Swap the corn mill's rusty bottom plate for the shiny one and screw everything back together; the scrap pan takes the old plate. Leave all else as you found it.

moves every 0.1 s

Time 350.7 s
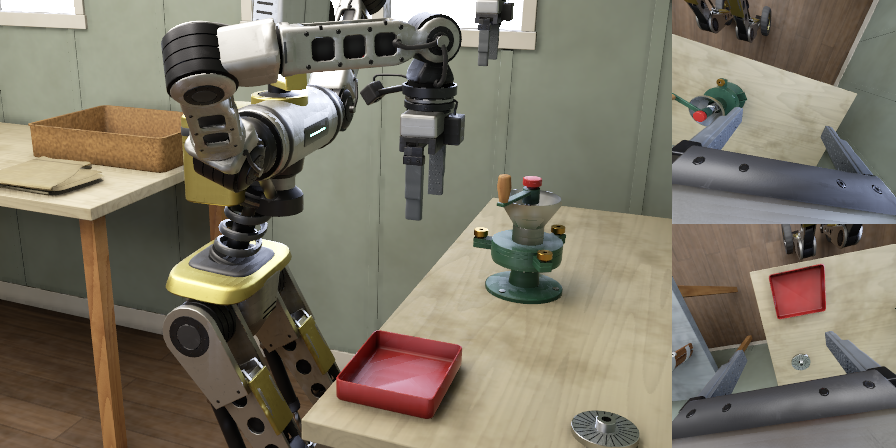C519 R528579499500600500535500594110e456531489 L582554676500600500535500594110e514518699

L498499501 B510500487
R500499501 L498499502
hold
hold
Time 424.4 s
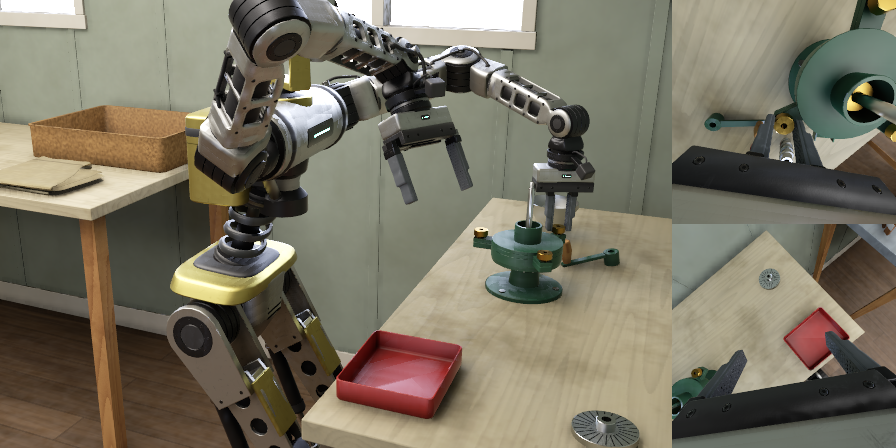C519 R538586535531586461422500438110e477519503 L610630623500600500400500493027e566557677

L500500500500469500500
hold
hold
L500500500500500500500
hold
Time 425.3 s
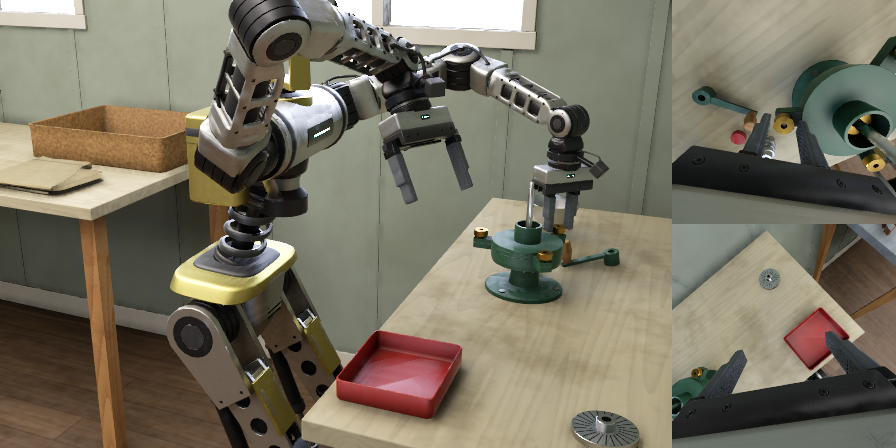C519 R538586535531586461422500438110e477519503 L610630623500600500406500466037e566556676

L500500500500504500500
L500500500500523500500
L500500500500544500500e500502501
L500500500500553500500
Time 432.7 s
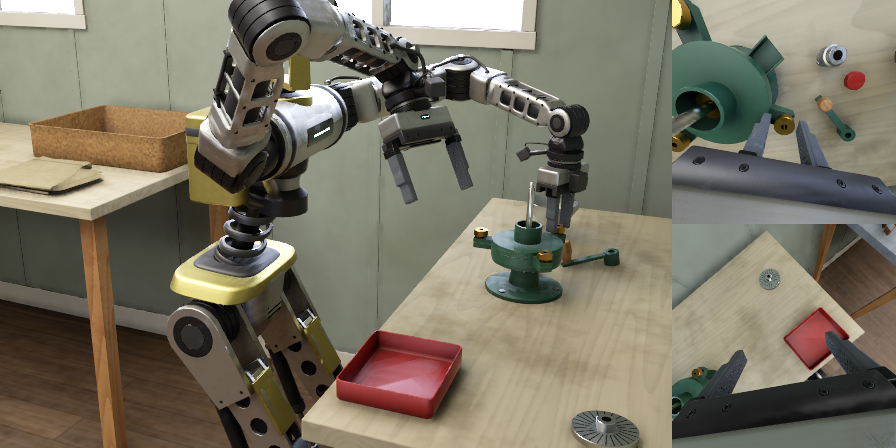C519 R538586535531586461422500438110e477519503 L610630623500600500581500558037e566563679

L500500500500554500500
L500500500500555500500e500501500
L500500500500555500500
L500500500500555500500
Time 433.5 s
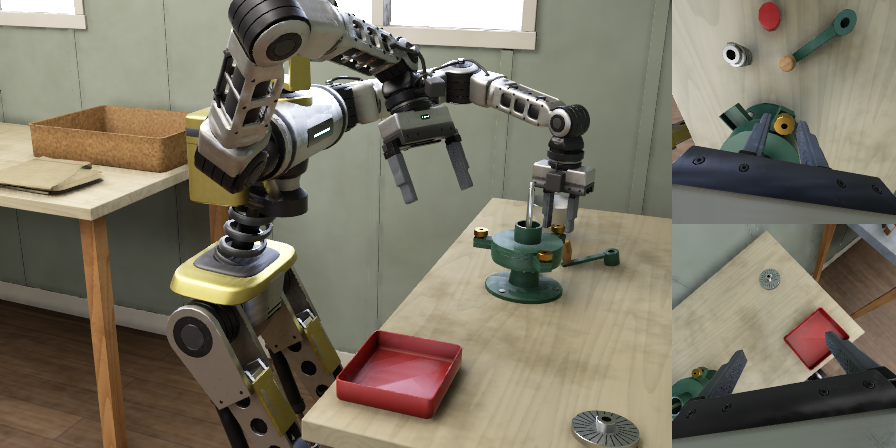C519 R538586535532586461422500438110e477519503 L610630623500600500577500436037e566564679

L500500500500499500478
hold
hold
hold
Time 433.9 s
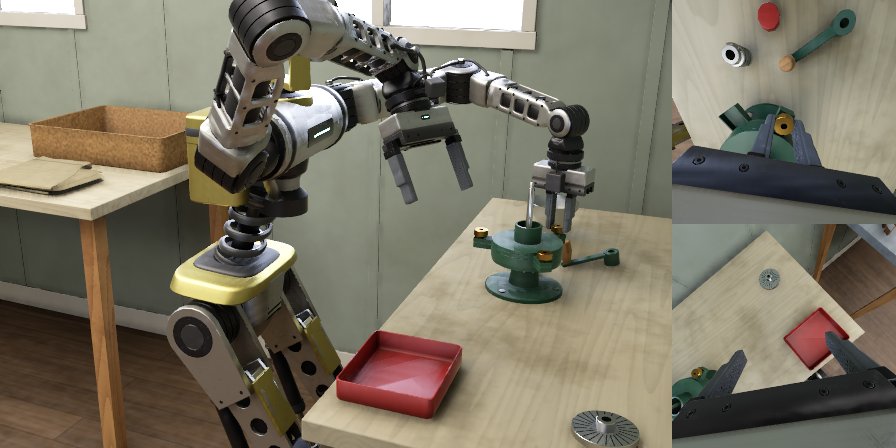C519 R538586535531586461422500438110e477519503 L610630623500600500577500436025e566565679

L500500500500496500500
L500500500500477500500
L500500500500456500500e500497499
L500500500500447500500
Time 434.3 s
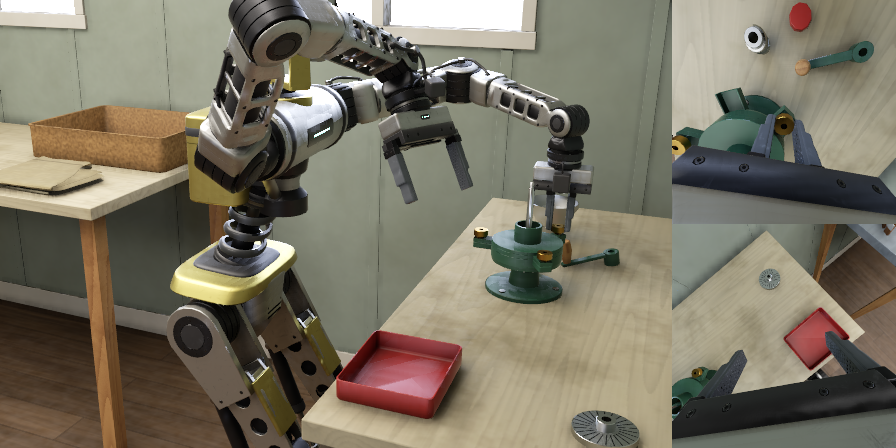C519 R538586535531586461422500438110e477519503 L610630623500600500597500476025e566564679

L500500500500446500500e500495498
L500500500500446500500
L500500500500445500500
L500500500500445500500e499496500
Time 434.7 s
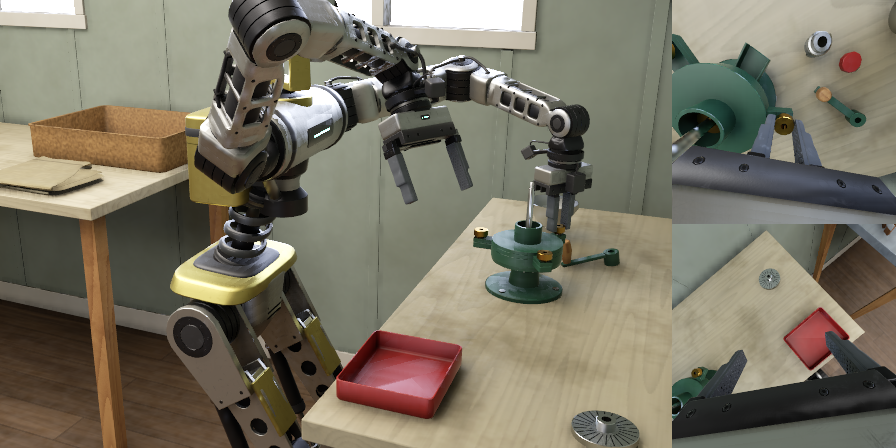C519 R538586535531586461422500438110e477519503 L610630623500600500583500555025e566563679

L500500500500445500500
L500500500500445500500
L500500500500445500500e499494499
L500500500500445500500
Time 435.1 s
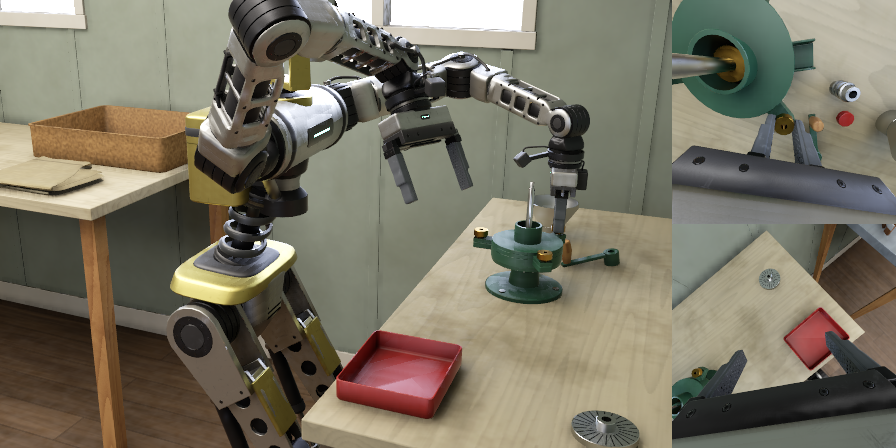C519 R538586535531586461422500438110e477519503 L610630623500600500514500599025e566561678

L500500500500445500500
L500500500500446500500
L500500500500446500500e499495499
L500499500500445500500
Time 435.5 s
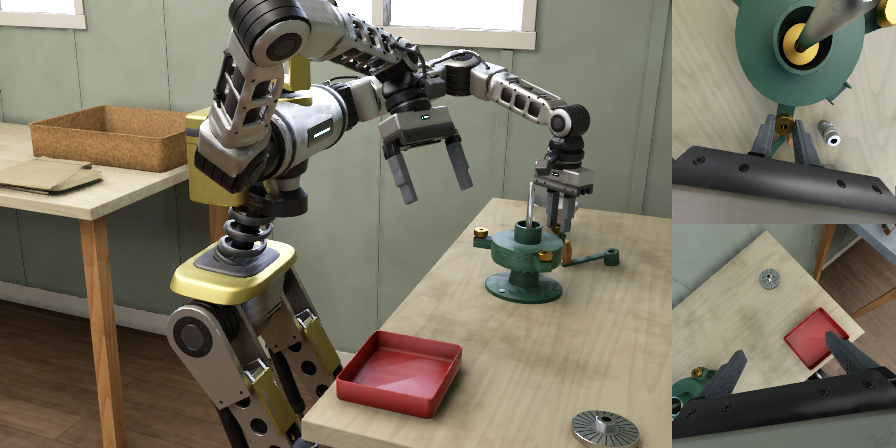C519 R538586535531586461422500438110e477519503 L610630623500600500445500583025e566559678

L500499500500445500500
L500500500500445500500e499493498
L500500500500445500500
L500500500500445500500
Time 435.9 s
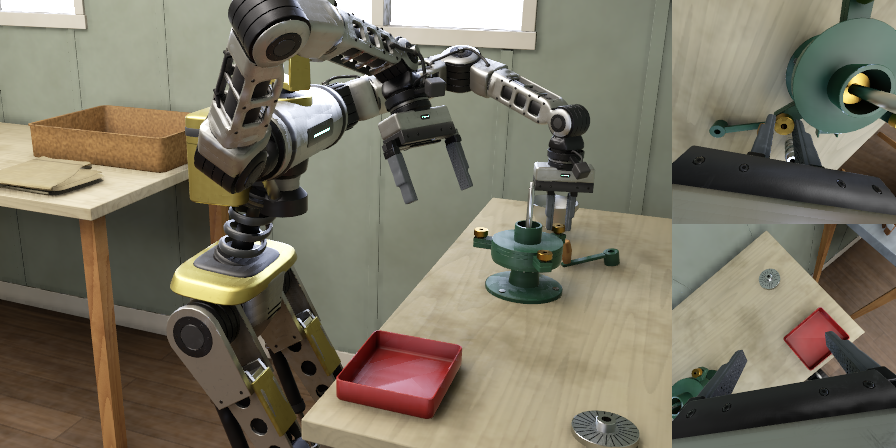C519 R538586535531586461422500438110e477519503 L610630623500600500400500504025e566557677

L500500500500449500500
L500500500500469500500
L500500500500489500500
hold
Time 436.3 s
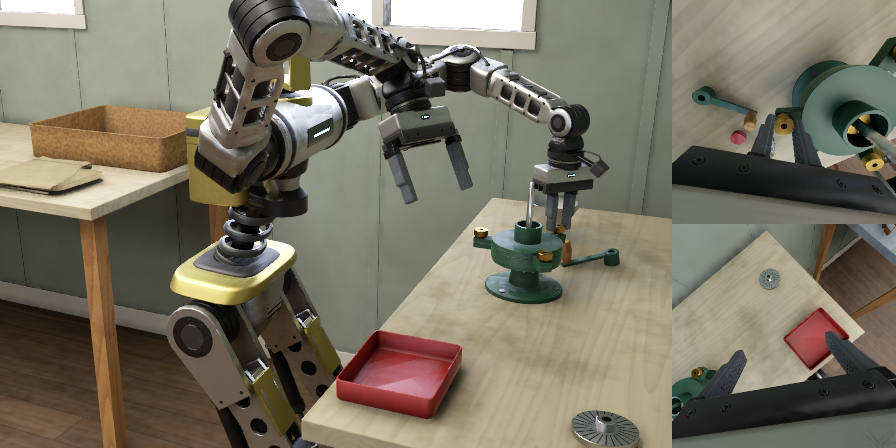C519 R538586535531586461422500438110e477519503 L610630623500600500406500466025e566557677

hold
L500500500500500500511
hold
hold
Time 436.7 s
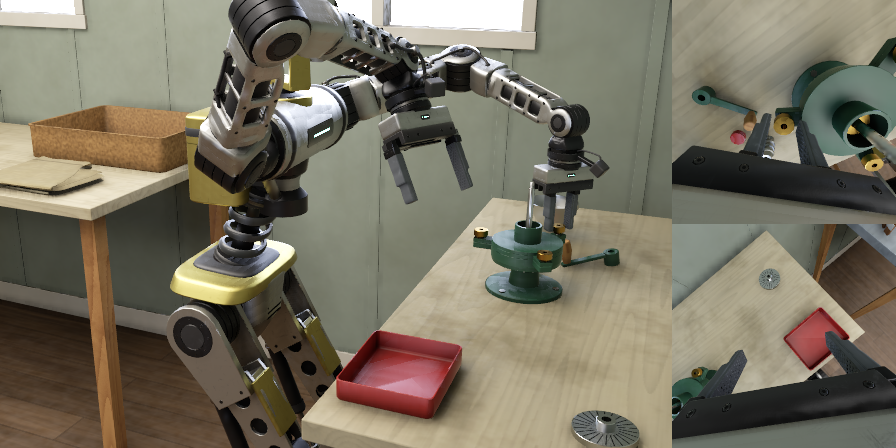C519 R538586535531586461422500438110e477519503 L610630623500600500406500466036e566557677

hold
L500500500500504500500
L500500500500523500500e500499499
L500500500500543500500
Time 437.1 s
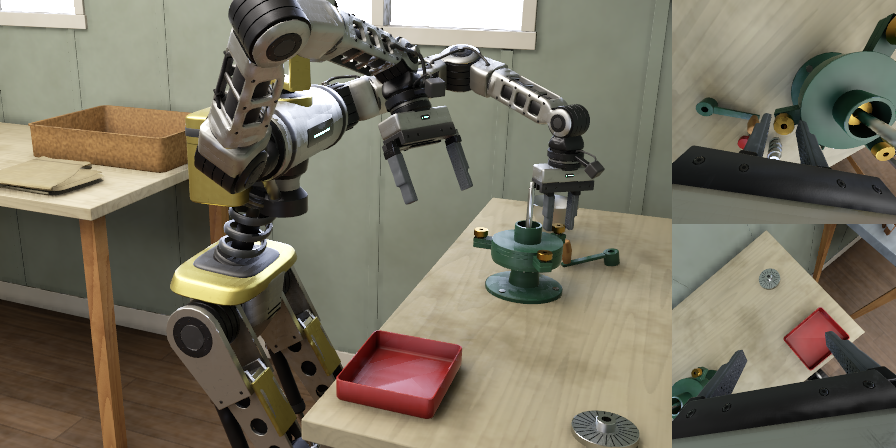C519 R538586535531586461422500438110e477520503 L610630623500600500401500490036e566557677

L500499500500552500500
L500500501500554500500e500503502
L500500500500554500500
L500500499500554500500
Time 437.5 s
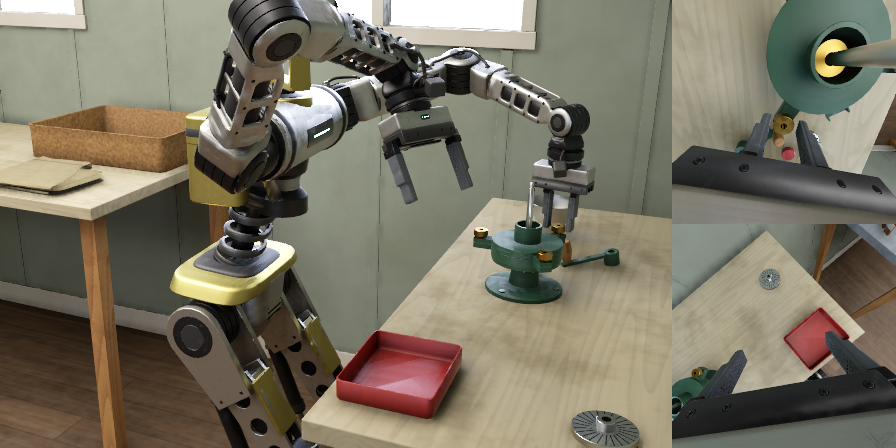C519 R538586535531586461422500438110e477520503 L610629623500600500425500566036e566558677

L500500500500554500500e501504501
L500500500500553500500
L500500500500553500500
L500501500500554500500e500503501
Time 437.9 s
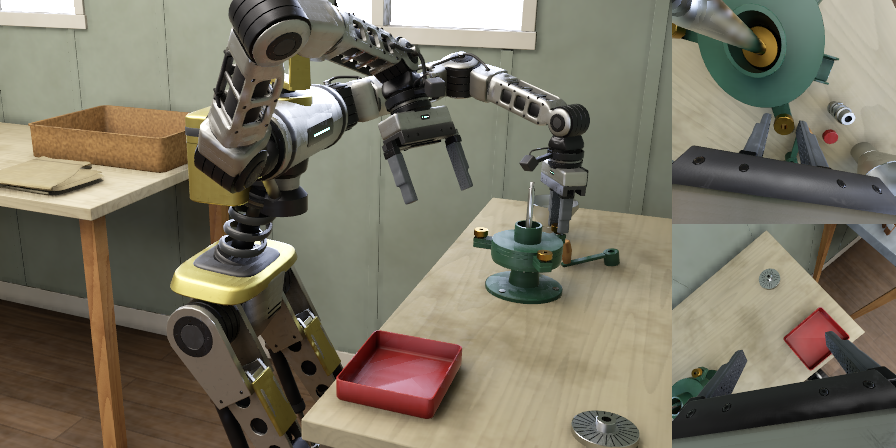C519 R538586535531586461422500438110e477519503 L610630623500600500496500600036e566561678

L500500500500554500500
L500499500500554500500
L500500501500554500500e500502501
L500501500500554500500
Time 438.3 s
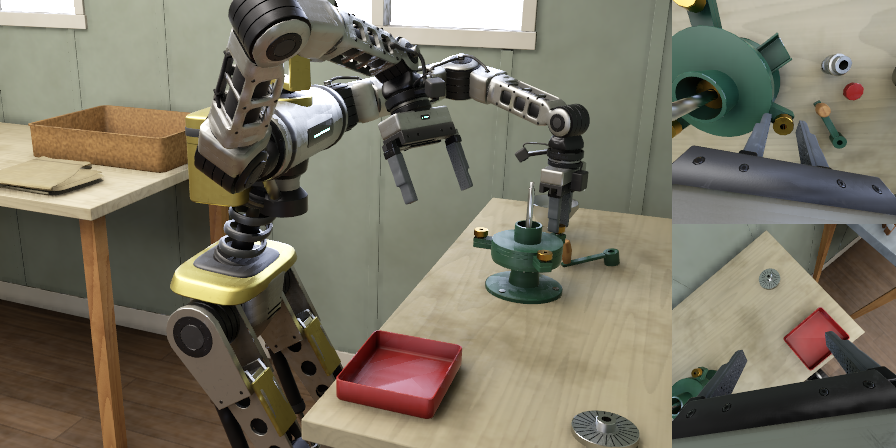C519 R538586535531586461422500438110e477519503 L610629623500600500571500570036e566562679

L500500499500553500500
L500500500500553500500e500502501
L500500500500554500500
L500500500500554500500
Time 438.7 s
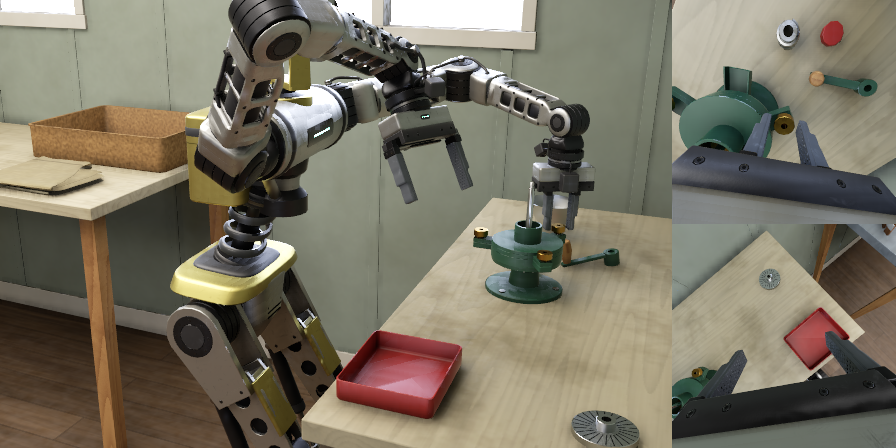C519 R538586535532586461422500438110e477519503 L610629623500600500600500506036e566563679

L500500500500554500500e501502499
L500500500500554500500
L500500500500554500500
L500500500500553500500e500500500
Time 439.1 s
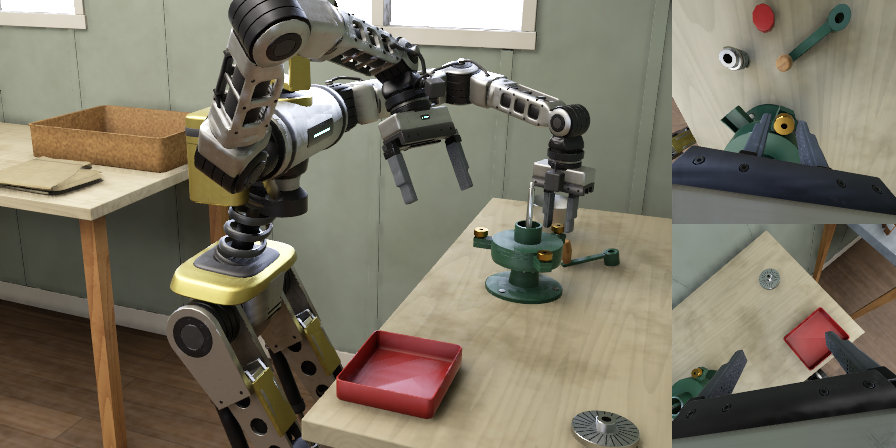C519 R538586535531586461422500438110e477519503 L610630623500600500565500424036e566565679

L500500500500553500500
L500500500500554500500
L500500501500554500500
L500500500500554500500e500500500
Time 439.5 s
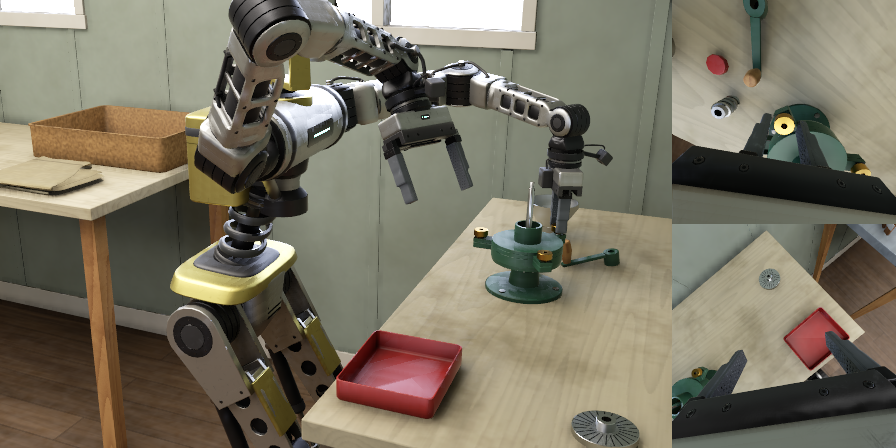C519 R538586535531586461422500438110e477519503 L610629623500600500499500400036e566566679

L500500500500554500500
L500500500500550500500
L500501500500530500500
L500500500499510500500
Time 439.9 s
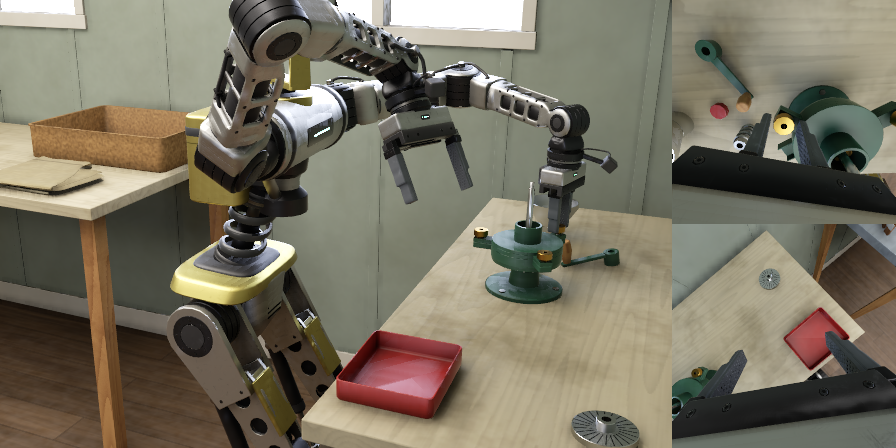C519 R538586535531586461422500438110e477519503 L610630623500600500436500423036e567567679

hold
L500500500500500500478
hold
hold
hold
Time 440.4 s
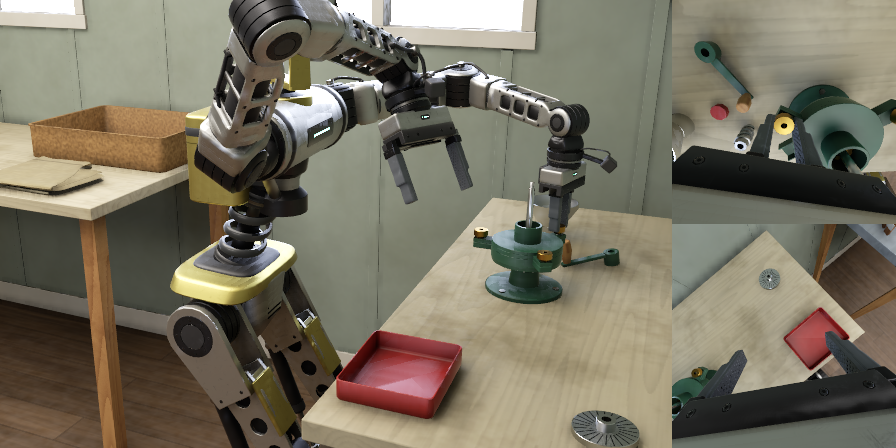C519 R538586535531586461422500438110e477519503 L610629623500600500435500424027e566567680

L500500500500496500500
L500500500500478500500e500497499
L500500500500459500500
L500500500500451500500
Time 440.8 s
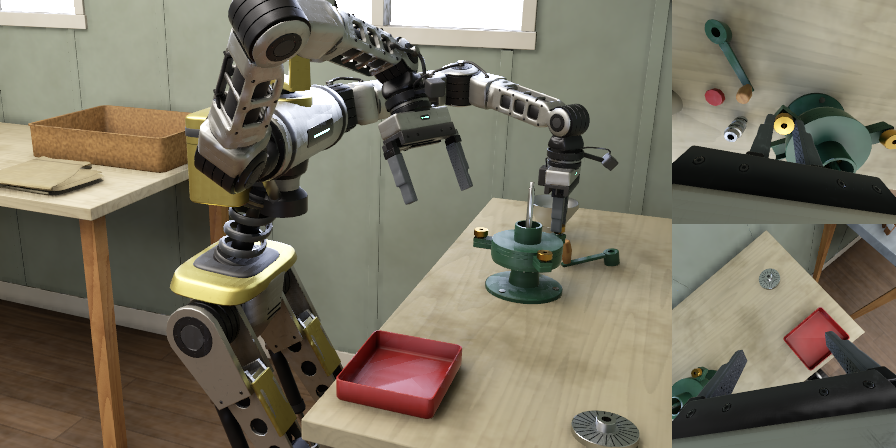C519 R538586535531586461422500438110e477520503 L610629623500600500455500411027e566566680

L500500500500450500500e500496499
L500500500500449500500
L500500500500449500500
L500500500500449500500e500497499
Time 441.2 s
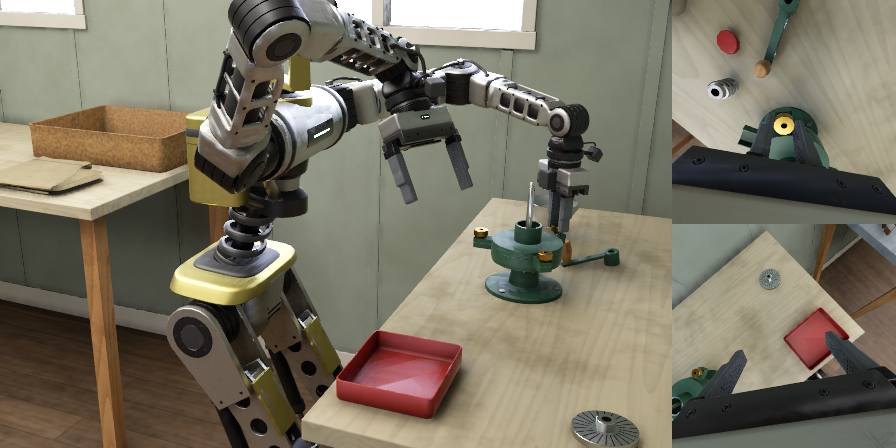C519 R538586535531586461422500438110e477520503 L610629623500600500539500408027e566565679

L500500500500449500500
L500500500500449500500
L500500500500449500500e500497499
L500500500500449500500
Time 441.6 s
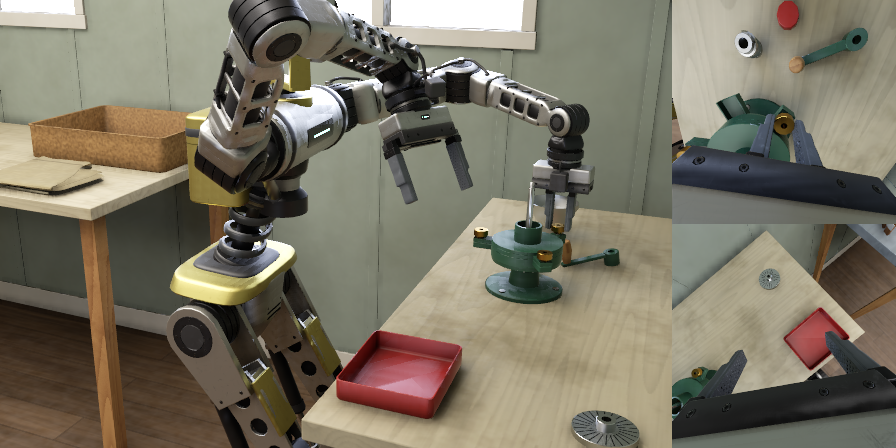C519 R538586535531586461422500438110e477519503 L610629623500600500592500462027e566564679

L500500501500449500500
L500500501500449500500e500496499
L500500501500449500500
L500500500500449500500
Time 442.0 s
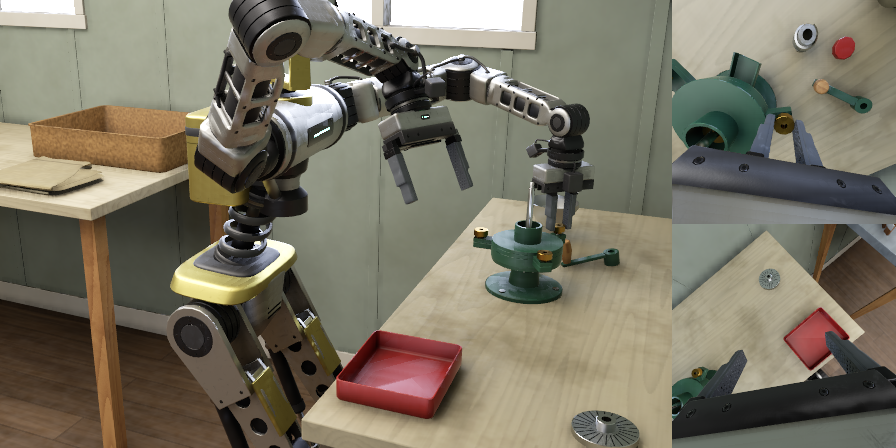C519 R538586535531586461422500438110e477519503 L610629623500600500593500538027e566563679

L500500500500449500500e500496498
L499500500500449500500
L499500500500449500500
L499500500500449500500e499496500
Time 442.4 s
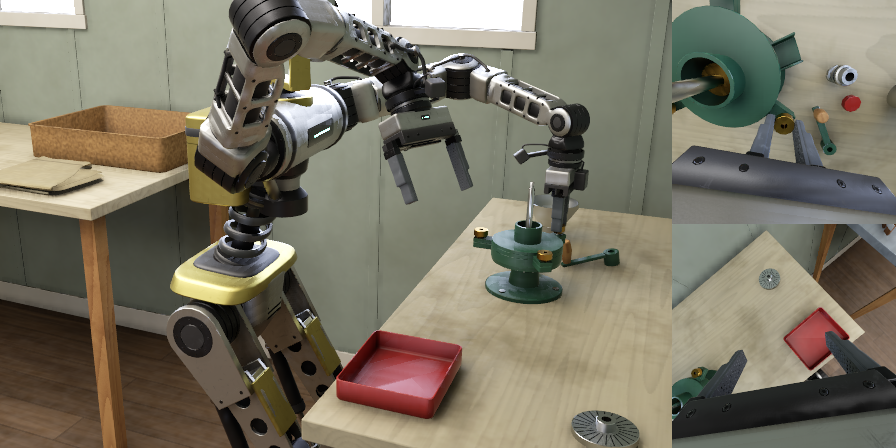C519 R538586535531586461422500438110e477519503 L610629623500600500539500592027e566562678

L499500500500449500500
L499500500500449500500
L499500500500449500500e500496498
L499500500500449500500
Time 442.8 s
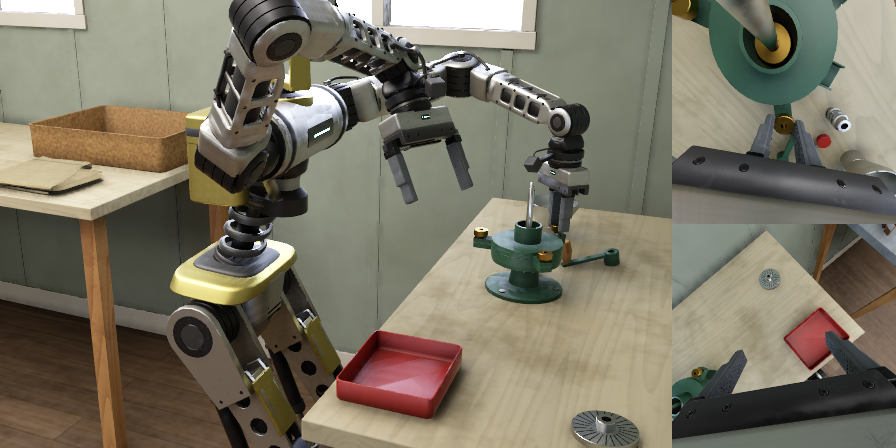C519 R538586535531586461422500438110e477519503 L610629623500600500472500596027e566560678

L499500500500449500500
L499500500500449500500e500495498
L499500500500449500500
L499500500500449500500e499495499
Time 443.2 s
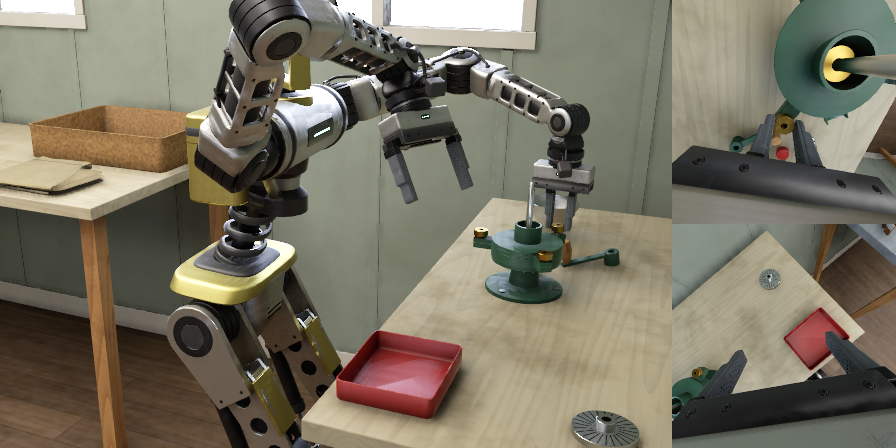C519 R538586535531586461422500438110e477519503 L610629623500600500408500540027e566558677

L500500500500452500500
L500498499500471500500
L500497499500490500500
L500497500
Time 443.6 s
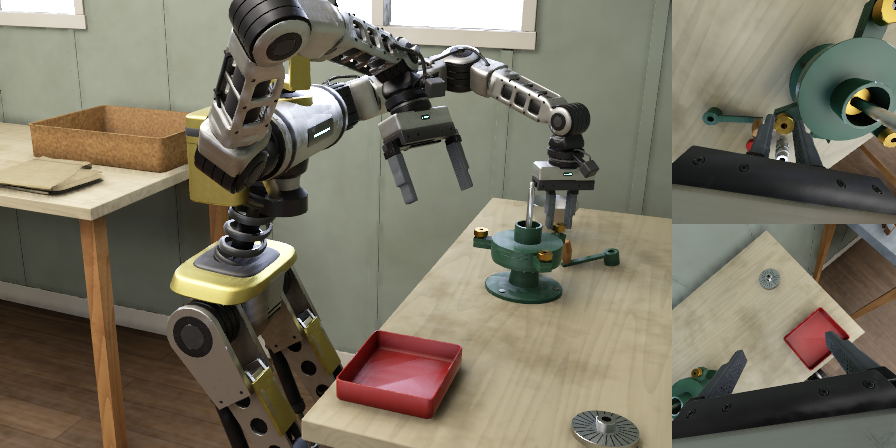C519 R538586535531586461422500438110e477519503 L610629623500600501400500495027e566557677

hold
hold
hold
L500492500500502500500
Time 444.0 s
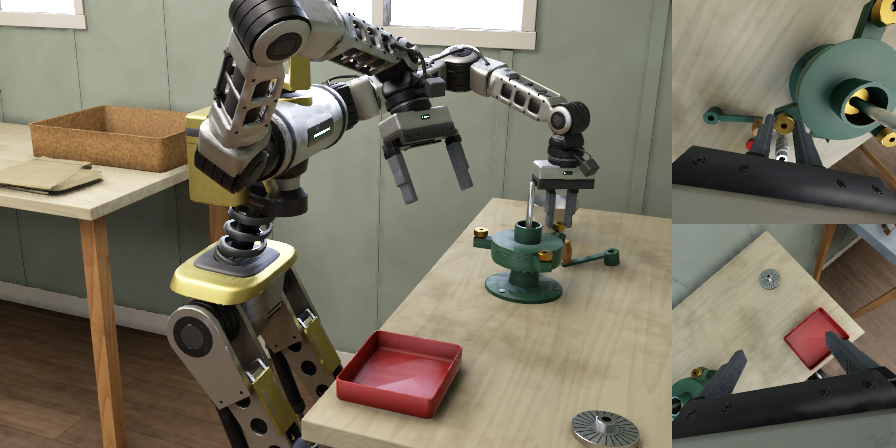C519 R538586535531586461422500438110e477519503 L610628623500600500400500495027e566557677

L498485502500505500500
L489485508500515500500e492492514
L481490515500526500500e489494522
L478498518500537500500e488501526
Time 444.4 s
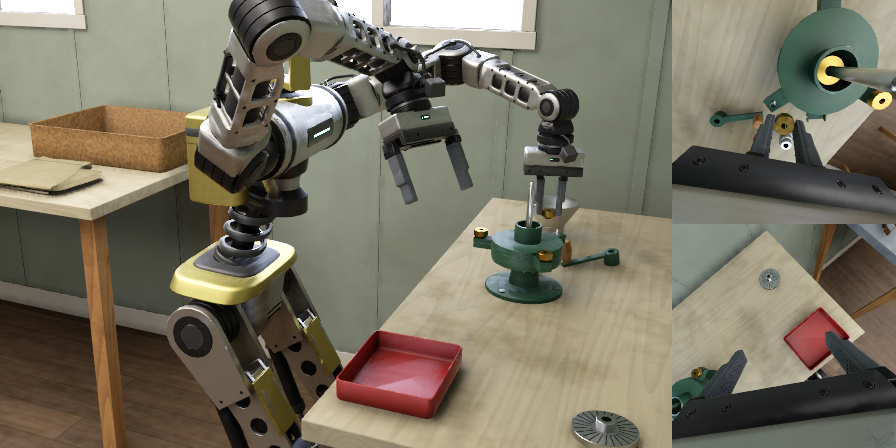C519 R538586535531586461422500438110e477519503 L604623627501600500403500525027e563554683

L478504517500545501500e489506525
L479507516500548501500e489507523
L480509516500548501500e489508521
L480510516500548500500e488509521
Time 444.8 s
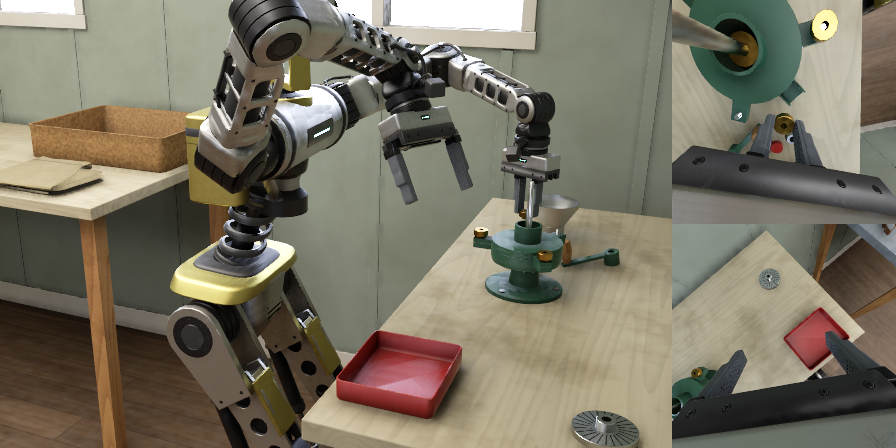C519 R538586535531586461422500438110e477519503 L595626635500600500445500583027e558557693

L481511515500549500500e488509520
L481512515500549500500e488509518
L482513514501549500500
L482514514500549500500
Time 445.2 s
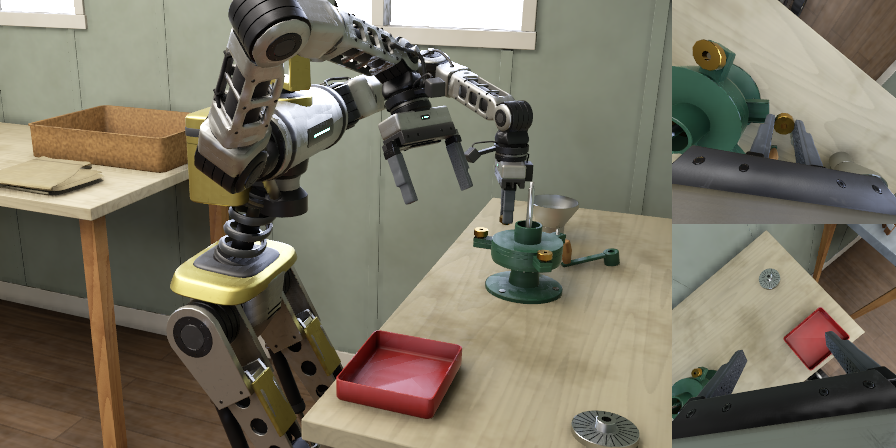C519 R538586535531586461422500438110e477519503 L587632641500600500517500599027e552562702

L483515514500548501500
L484516513500548500500
L485518511500549500500e489507512
L486521510500548500500e490510511
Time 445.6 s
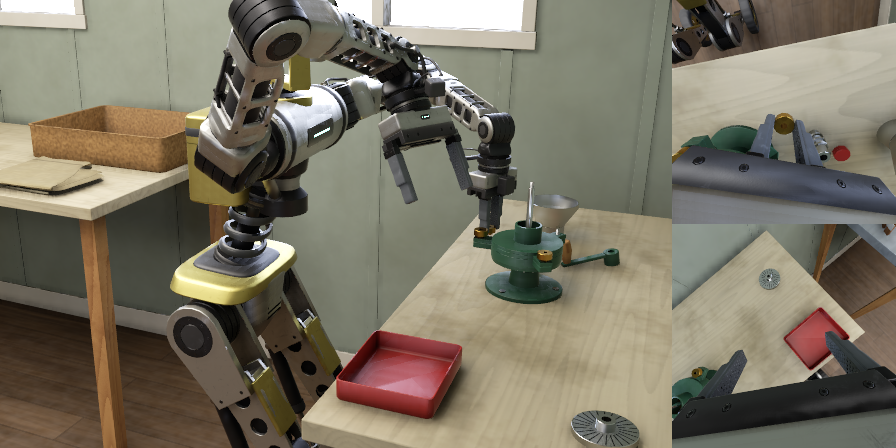C519 R538586535532586461422500438110e477519503 L580639647500600500579500561027e547567708

L488525509500545500500
L491529507500536500500
L495529504500526500500
L498523502500514500500
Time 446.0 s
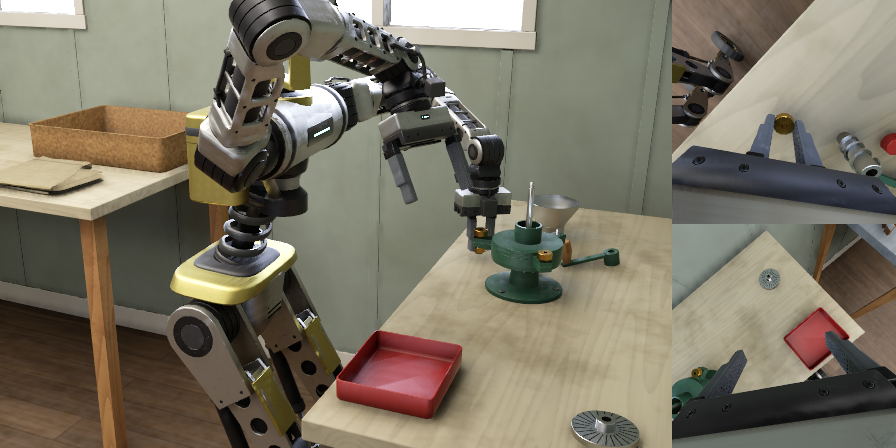C519 R538586535531586461422500438110e477519503 L576652649500600500599501517027e545571710

L500514501
L500506500
L500502499500500500500
hold
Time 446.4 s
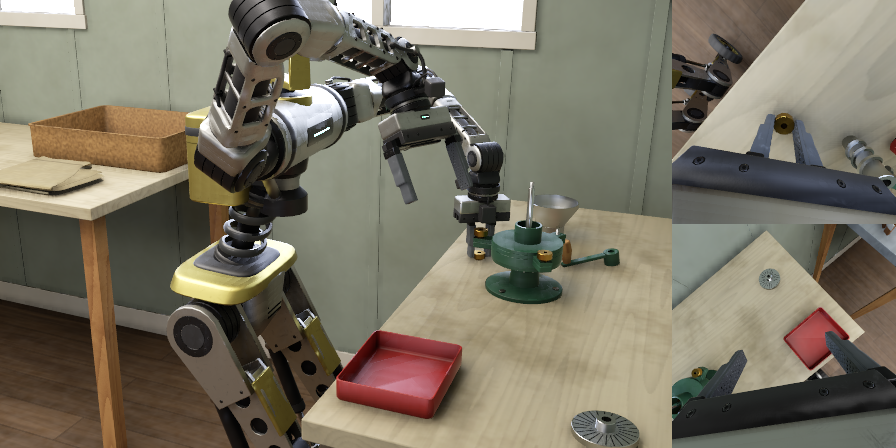C519 R538586535531586461422500438110e477519503 L576654649500600500599500515027e546572709

hold
L500501500500500500515
hold
hold
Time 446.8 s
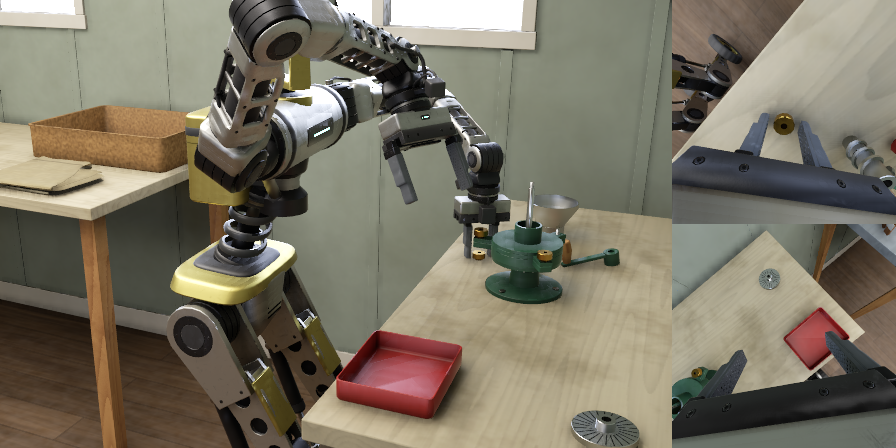C519 R538586535531586461422500438110e477519503 L576654649500600500599500515042e546572709

hold
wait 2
L500492500500501500500
L500483499500505500500
L499475494500517500500
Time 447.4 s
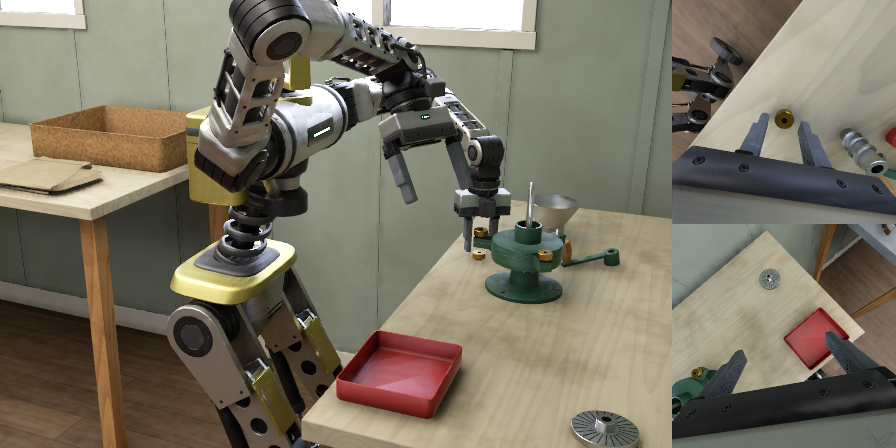C519 R538586535531586461422500438110e477519503 L576649649500600500600500508042e545571709

L498469490500531500500
L498471487500540500500
L497477486500543500500
L497481486500545500500
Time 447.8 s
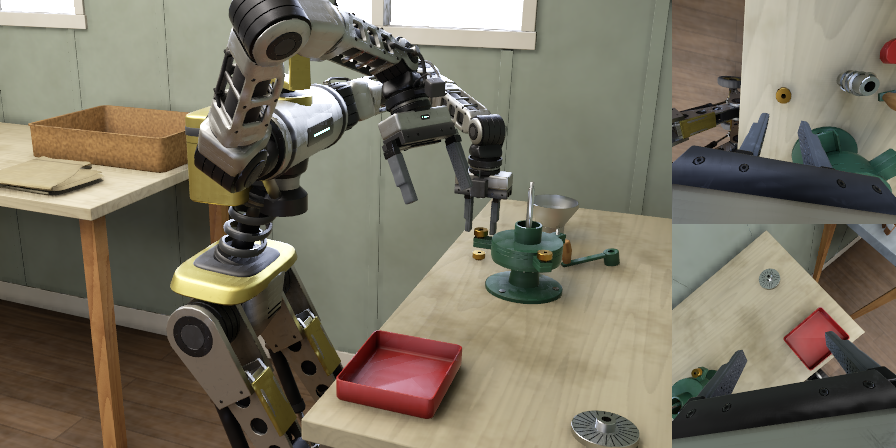C519 R538586535531586461422500438110e477519503 L575638643500600500586500450042e547569708

L497481486500545500500
L498481485500545500500e509488489
L497482484500545500500
L497483484500545500500
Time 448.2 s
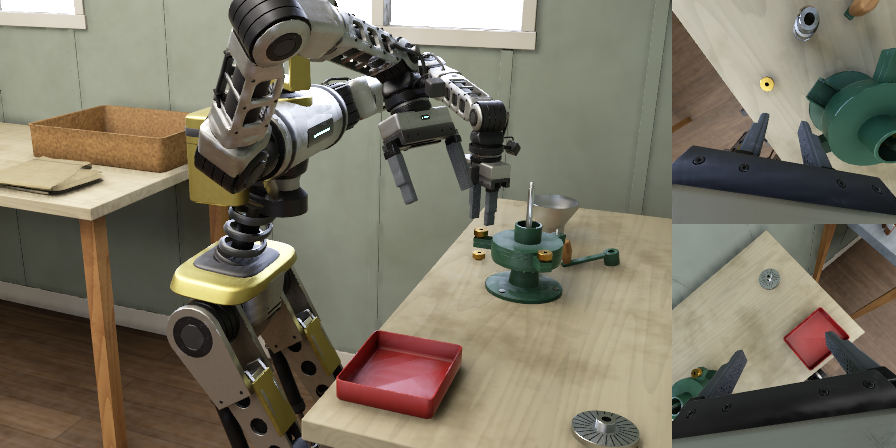C519 R538586535531586461422500438110e477519503 L574629636500600500534500406042e550565704

L497483484500545500500
L497483483500545500500
L497484482500545500500e510491485
L496486481500545500500e510489484
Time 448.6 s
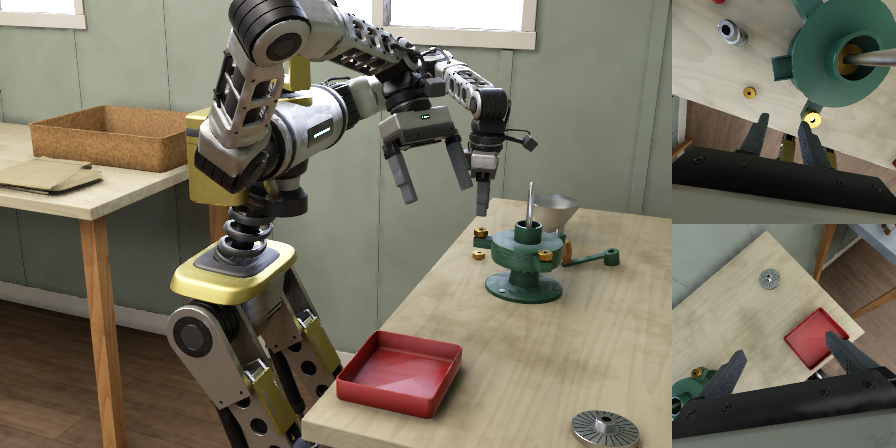C519 R538586535531586461422500438110e477519503 L573622628500600500466500406042e554561699

L496488480500545500500e510491484
L496492479500543500500e511494483
L497500480500540500500e511498483
L498515486499535501500e509504486
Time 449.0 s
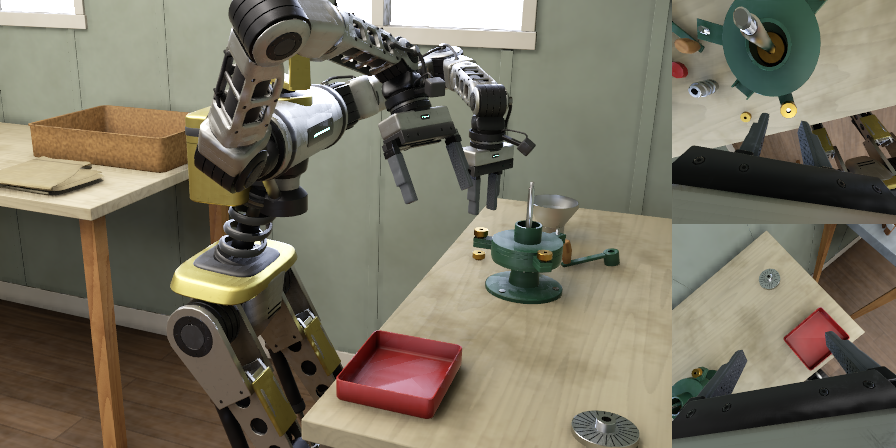C519 R538586535532586461422500438110e477519503 L571620620500600501421501439042e559558691

L498527492499529501500
L499524497500517500500
L500515500500506499500
L500508500
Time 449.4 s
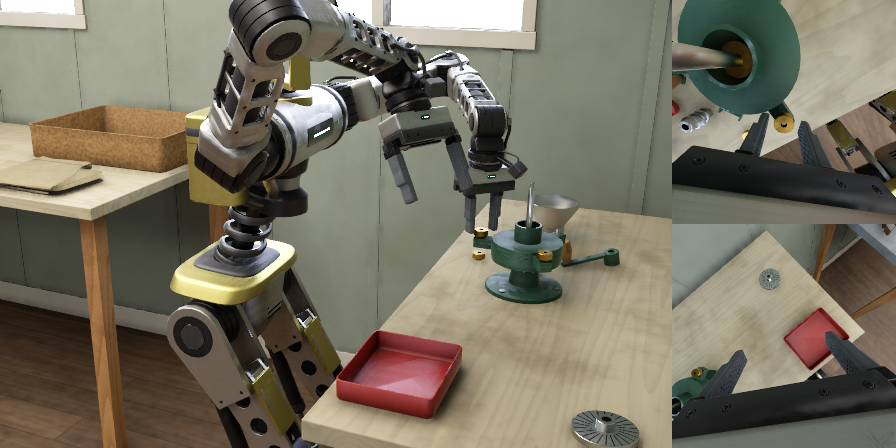C519 R538586535531586461422500438110e477519503 L571629618500600500407500464042e561562689

L500504501500500500472
L500502500
hold
hold
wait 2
